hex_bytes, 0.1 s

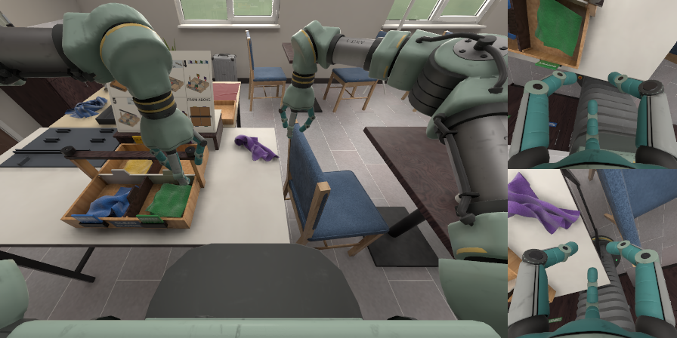R 133 347 493, 0 100 0, 61 0 -79, 49, tips 0 -33 146, 28 16 146, -27 16 146. L -165 304 274, -1 100 0, 70 1 72, 54, tips 0 35 146, 30 -18 147, -31 -17 147. Base. Head 0 48. Camera 535, 0 75 67, 100 0 0

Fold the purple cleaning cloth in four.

83D8258158008008CEB128008008007F27FC7FD80080080081188A81E7F97FD868A0580080080080080080080E802804800800800800800
